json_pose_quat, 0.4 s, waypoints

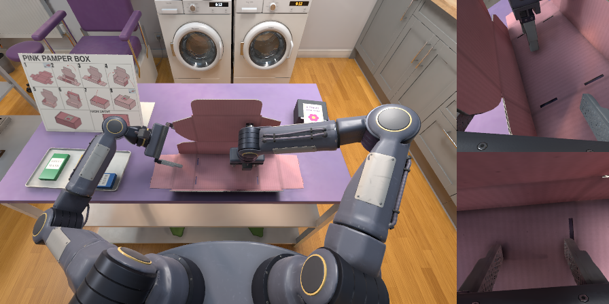R 461 -61 17, 28 0 -96, 0 -100 0, 70. L 480 156 85, 0 -87 -50, -81 29 -51, 110. Base. Head 0 55. Camera 43 1 693, 57 0 -82, 0 -100 0
{"right": {"position": [0.461, -0.061, 0.017], "rotation": [0.000, 0.990, 0.000, 0.142], "gripper": 0.070}, "left": {"position": [0.480, 0.156, 0.085], "rotation": [0.227, 0.396, -0.770, 0.445], "gripper": 0.110}, "base": [0.000, 0.000, 0.000], "head": [-0.001, 0.960]}

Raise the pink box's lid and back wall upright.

{"right": {"position": [0.462, -0.061, 0.004], "rotation": [0.001, 0.990, 0.002, 0.141]}, "left": {"position": [0.492, 0.154, 0.054], "rotation": [0.197, 0.308, -0.786, 0.499]}, "head": [0.001, 0.958]}
